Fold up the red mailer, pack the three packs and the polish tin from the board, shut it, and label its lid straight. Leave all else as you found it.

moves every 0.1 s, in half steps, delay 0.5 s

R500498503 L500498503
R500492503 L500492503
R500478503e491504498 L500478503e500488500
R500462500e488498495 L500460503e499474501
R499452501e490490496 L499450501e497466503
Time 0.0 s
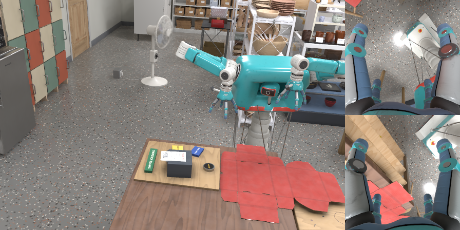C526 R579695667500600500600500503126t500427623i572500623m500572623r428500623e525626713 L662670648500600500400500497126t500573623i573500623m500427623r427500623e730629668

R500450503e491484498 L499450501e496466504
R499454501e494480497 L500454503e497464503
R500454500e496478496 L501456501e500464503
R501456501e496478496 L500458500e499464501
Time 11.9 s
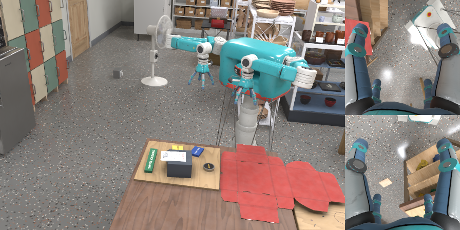C526 R552678728500600500507500400126t500427623i572500623m500572623r428500623e508631785 L607678672500600500430500572126t500573623i573500623m500427623r427500623e663628627

B506500509
B514500520
B521501537
R498500496 L500500497 B528502556
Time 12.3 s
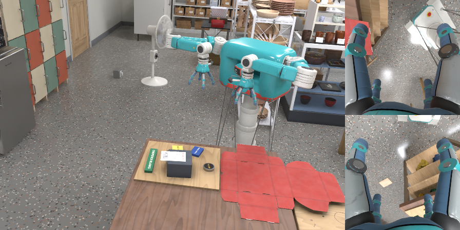C526 R552678728500600500507500400126t500427623i572500623m500572623r428500623e508631785 L607678672500600500430500572126t500573623i573500623m500427623r427500623e663628627

B534504567
B539506574
R500498497 B543508576
L501498499 B547511572
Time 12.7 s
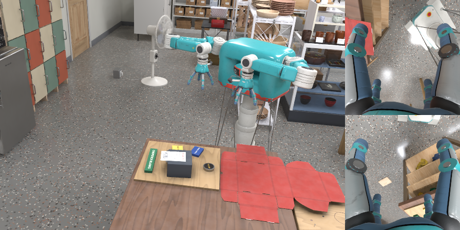C526 R550678724500600500509500400126t500427623i572500623m500572623r428500623e506631781 L606678670500600500429500571126t500573623i573500623m500427623r427500623e662628626

B548513564
B547514554
R500498503 B545516548
B542518544
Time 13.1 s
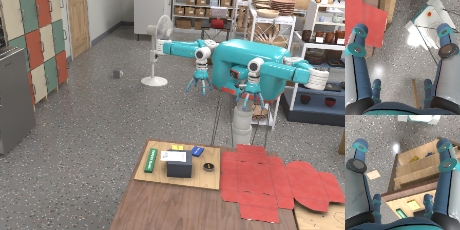C526 R548678696500600500529500404126t500427623i572500623m500572623r428500623e493631748 L613678654500600500416500555126t500573623i573500623m500427623r427500623e675628622

B537520538
B530521529
L500496503 B523523518
B516525507
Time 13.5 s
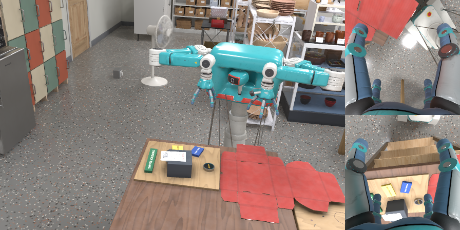C526 R552678660500600500552500415126t500427623i572500623m500572623r428500623e486631695 L625678635500600500405500532126t500573623i573500623m500427623r427500623e694628621

R500496506 B509526495
L499496504
hold
hold
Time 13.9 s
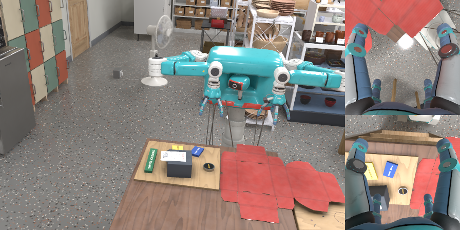C526 R558678633500600501566500425126t500427623i572500623m500572623r428500623e488631655 L635678622500600500401500515126t500573623i573500623m500427623r427500623e706628621

hold
hold
L500498503
hold
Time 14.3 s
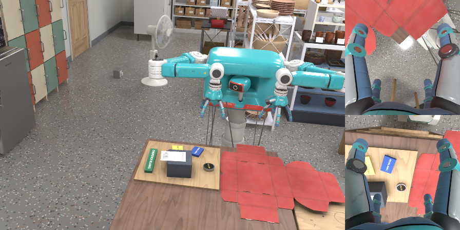C526 R557678630500600500565500424126t500427623i572500623m500572623r428500623e488631647 L634678618500600500401500516126t500573623i573500623m500427623r427500623e707628617

hold
hold
R492536514504502498500t500502500i499500500m500499500r501500500 B500500500
R486572527510504498500t500505500i495500500m500495500r505500500
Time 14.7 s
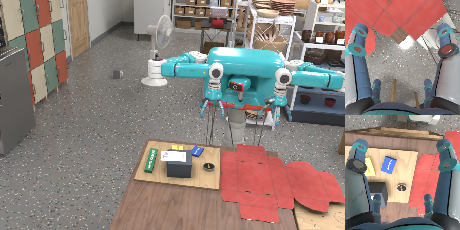C526 R558678630500600500566500425126t500427623i572500623m500572623r428500623e488631648 L635678619500600500401500515126t500573623i573500623m500427623r427500623e707628617

R483584533513504498500
R482584535514504499500t500504500i496500500m500496500r504500500
R482584535515506498500t500503501i496500501m500496501r504500501
R483584533515508498500t500511502i483500503m500483503r517500503
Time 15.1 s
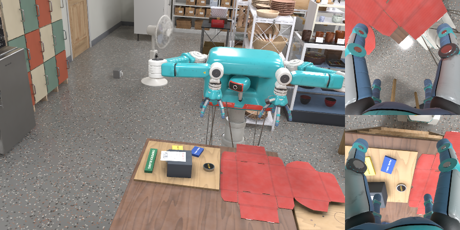C526 R558679630500600500566500425126t500428623i572500623m500572623r428500623e488631648 L635678619500600500401500515126t500573623i573500623m500427623r427500623e707628618

R482584532513508498500t500501501i497500501m500497501r503500501
R484582529511508500500t500507501i488500501m500488501r512500501
R491568519t500495498i508500497m500508497r492500497
R497552506i508500498m500508498r492500498
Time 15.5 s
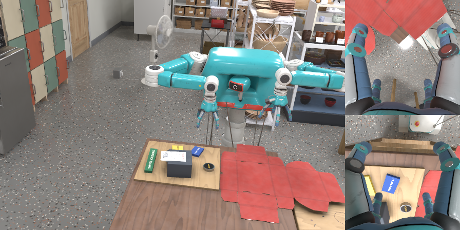C526 R554698638501599511564507424120t500433623i567500624m500567624r433500624e484642651 L635678619500600500401500515126t500573623i573500623m500427623r427500623e707628618

R498536496i509500498m500509498r491500498
R497524494500500500500
R493512490
R489504485
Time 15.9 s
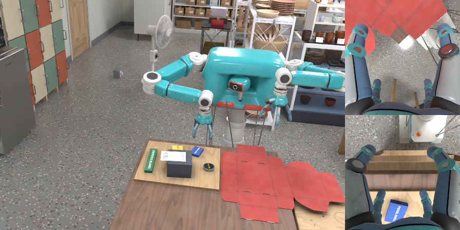C526 R551717644503598520559515421103t500440625i556500626m500556626r444500626e481653656 L635678619500600500401500515126t500573623i573500623m500427623r427500623e707628618

R488498478
R486496477
R483496471
R477498460m500503499r497500499
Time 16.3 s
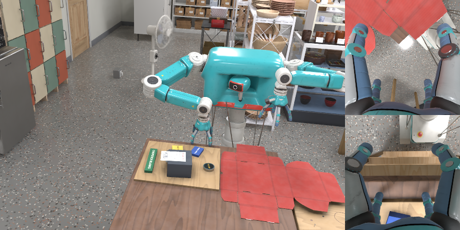C526 R550725643503598521559515421118t500434623i565500623m500565623r435500623e481659657 L635678619500600500401500515126t500573623i573500623m500427623r427500623e707628618

R471498446m500506498r494500498
R466500433m500510497r489500497
R460500425m500515497r483500497
R462500435m500516496r480500496
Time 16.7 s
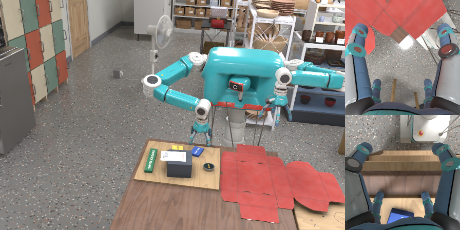C526 R548725640503598522560515421115t500434623i565500623m500562624r438500624e481658657 L635678619500600500401500515126t500573623i573500623m500427623r427500623e707628618

R461500437m500518496r477500495e504488493
R459500432m500519495r475500493
R455500428m500521494r473500492
R456500430m500521493r471500491
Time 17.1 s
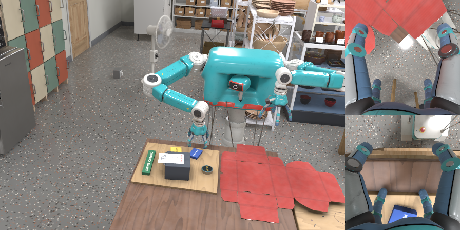C526 R543725632504598522561515422109t500434623i565500623m500556625r447500625e481657657 L635678619500600500401500515126t500573623i573500623m500427623r427500623e707628618

R456500430m500521493r470500490
R456500430m500520492r470500489
R456500430m500520492r469500488
R459498432m500519492r469500487
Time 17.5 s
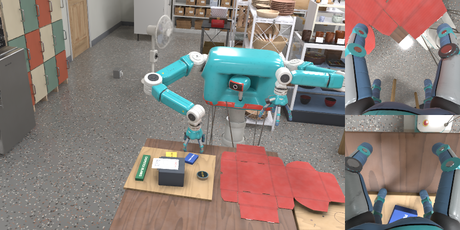C526 R537725621503598522561515422111t500434623i565500623m500559625r446500626e482655655 L635678619500600500401500515126t500573623i573500623m500427623r427500623e707628618

R461498437r470500487
R462498438r470500487
R462496441m500515494r471500486
R465496443m500514495r471500486
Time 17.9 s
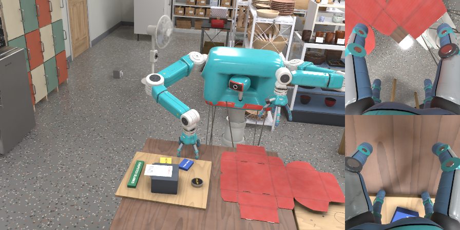C526 R530725608503598522561515422117t500434623i565500623m500565623r441500625e484655653 L635678619500600500401500515126t500573623i573500623m500427623r427500623e707628618

R465496443m500513495
R468496449m500512495r472500486
R473496456m500512495
R476496461m500511496
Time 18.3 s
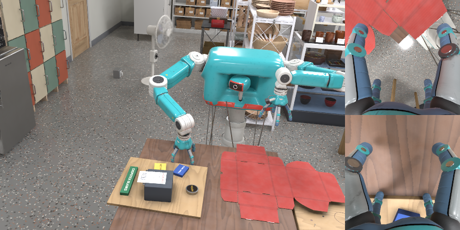C526 R523725597504597522560516422121t500434623i565500623m500568622r436500624e489656649 L635678619500600500401500515126t500573623i573500623m500427623r427500623e707628618

R482496470m500511496r472500485
R488496481m500510496
R494490495r472500485
R499480501
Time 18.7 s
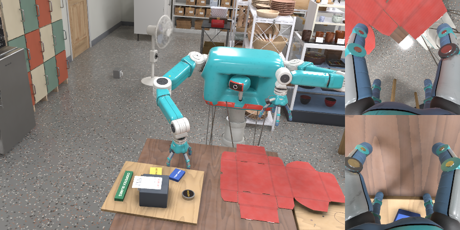C526 R518725590504597522560515422121t500434623i565500623m500569622r435500624e494657645 L635678619500600500401500515126t500573623i573500623m500427623r427500623e707628618

R503452506m500508497e478468507
R504430504m500504498r477500488
R505450507m500493502r503500502
Rm500490503r518500509
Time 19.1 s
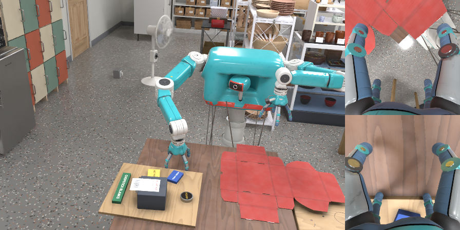C526 R517725587504597522560515422121t500434623i565500623m500569623r434500623e497657643 L635678619500600500401500515126t500573623i573500623m500427623r427500623e707628618

Rm500491503r521500510
Rr515500506
Rr508500503
Li504500498r496500498
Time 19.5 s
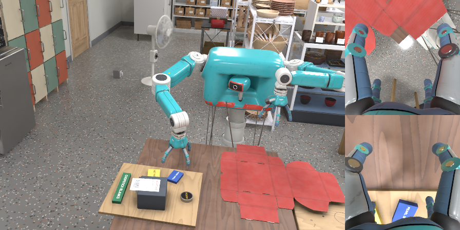C526 R517716588503598520559514421126t500434623i565500623m500576619r411500612e493651645 L635678619500600500401500515126t500573623i573500623m500427623r427500623e707628618

Li511500494r489500494
Li516500491r485500491
Li518500488r482500488
Li514500491r486500491
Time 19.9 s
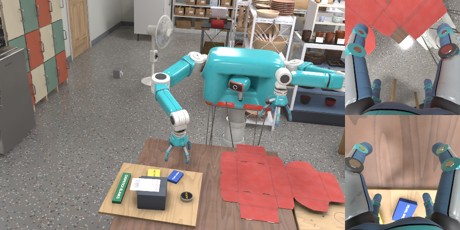C526 R517715588503598520559514421120t500434623i565500623m500567623r432500622e492650645 L635678619500600500401500515126t500573623i573500623m500427623r427500623e707628618

Li509500493r491500494
Li504500497r496500497
hold
hold
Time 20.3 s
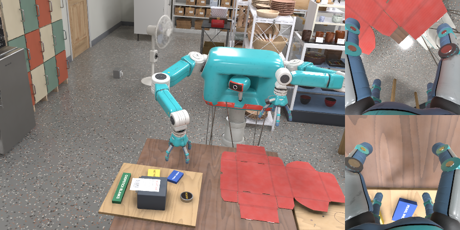C526 R517715588503598520559514421119t500434623i565500623m500566623r434500623e492650645 L635678619500600500401500515126t500573623i585500617m500427623r416500617e707628618

Rt500499500i505500499m500501500r495500499
Rt500497501i516500495m500503501r489500497
Rt500495500i520500492m500505500r478500491
Rt500495500i520500490m500505500r479500490
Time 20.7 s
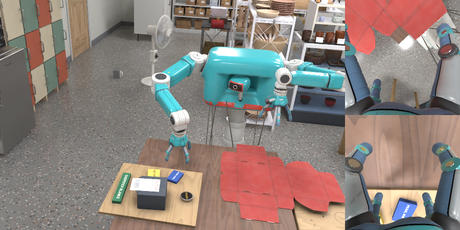C526 R517715588503598520559514421119t500434623i565500623m500566623r434500623e492651645 L635678619500600500401500515126t500573623i596500609m500427623r404500609e707628618

Ri514500491r484500491
Rr492500494
Ri505500496r494500495
Ri503500498
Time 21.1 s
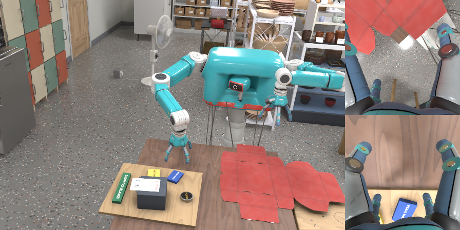C526 R517715588503598520559514421124t500432624i575500621m500569623r426500621e492651645 L635678619500600500401500515126t500573623i596500609m500427623r404500609e707628618

R501496501
Ri501500499 L500500503
Ri502500499e499502499 L500506503e500522497
R500496500e496508499 L500514503e498534496
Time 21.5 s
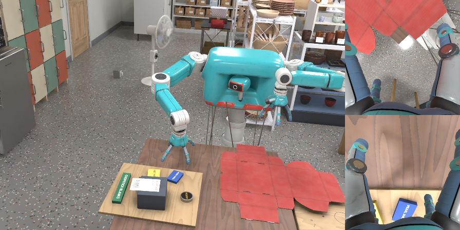C526 R517715588503598520559514421126t500427623i592500611m500573623r407500611e492651645 L635678619500600500401500515126t500573623i596500609m500427623r404500609e707628618

Re494512500 L501518501e498538493
R499494501e494512500 L500522500e498540496
R500492503e494514500 L500528503e498544493
Re493516499 L500532503e498546496
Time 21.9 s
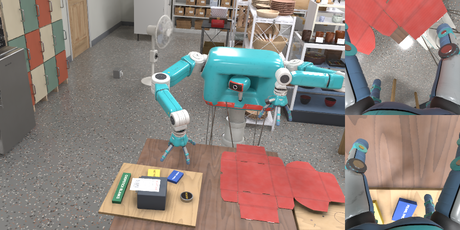C526 R517715588503598520559514421126t500428623i594500610m500573623r404500609e492650645 L635679619500600500401500515126t500573623i596500609m500427623r404500609e707628618

Re493518499 L500534500e500548494
Re493520499 L500536500e500550494
Re493520499 L500538503e500552494
Re494522497 L500540503e498552493
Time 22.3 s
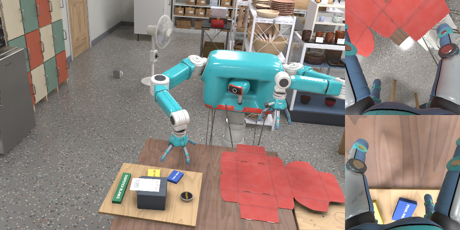C526 R517715588503598520559514421126t500428623i596500608m500573623r404500609e491653645 L635684619500600500401500515126t500573623i596500609m500427623r404500609e707636617

R500496500e494522497 L501538501e498552493
Re494522497 L501536501e498552493
Re494524497 L500534503e497552492
Re496522496 L500530503e495548493
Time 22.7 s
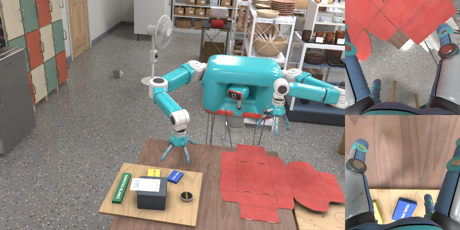C526 R517715588503598520559514421126t500428623i596500609m500573623r404500609e490656645 L635693619500600500401500515126t500573623i596500609m500427623r404500609e707647616

Re497518497 L500526503e497540494
R501498501e497514497 L499522501e498532496
Re499512499 L499518501e498528496
Re499510499 L501512501e498522496
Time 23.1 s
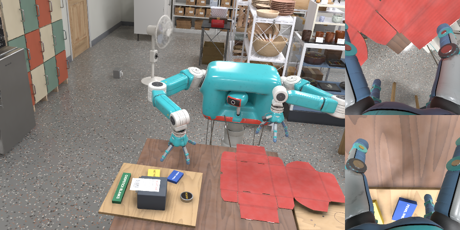C526 R517715588503598520559514421126t500428623i596500609m500573623r404500609e488661645 L635702619500600500401500515126t500573623i596500609m500427623r404500609e706658614

L501504501e501514499
Le499510499
hold
hold
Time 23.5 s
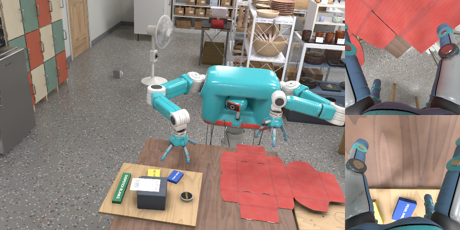C526 R518715588503598520559514421126t500428623i596500609m500573623r404500609e487665644 L635708619500600500401500515126t500573623i596500609m500427623r404500609e706667613

hold
hold
R523490475487506499500t500507500m500492500 L500504503504508504500t500492500m500508500
R545484449474510498500t500512500m500487500 L497510503509516508500t500488500m500512500
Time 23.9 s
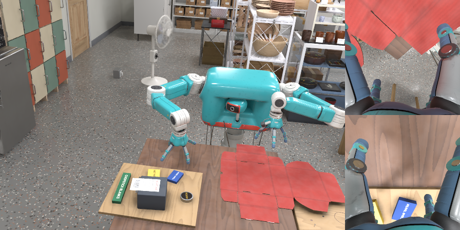C526 R518715588503598520559514421126t500428623i596500609m500573623r404500609e487666644 L635709619500600500401500515126t500573623i596500609m500427623r404500609e705670612

R555482437470512497500t500511500m500488500 L499510501509518511500t500489500m500511500
R555486437469512496500t500509500m500489500 L496508504509518511500t500492499m500511499
R554490435469512496500t500506500m500488500 L497506506509518511500t500494500m500511500
R554494435470512497500t500505500m500488500 L497504506509518511500t500495500m500511500
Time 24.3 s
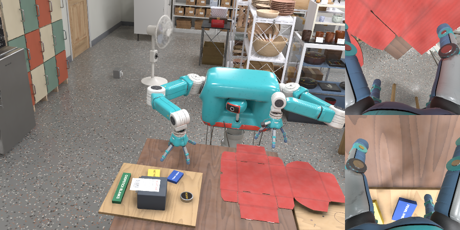C526 R518715588504598519559513420126t500428623i596500609m500572623r404500609e487666644 L635709619500600500401500516126t500572623i596500609m500428623r404500609e705671612

R555494437470512497500t500505500m500490500 L497504506508518512500t500494500m500510500
R554494435470512494500t500506499m500495500 L496504504508518512500t500493500m500505500
R554496435469512493500t500508500m500497500 L496504504508518512500t500492500m500504500
R554498435469510493500t500499500m500498500 L496504504506518511500t500501500
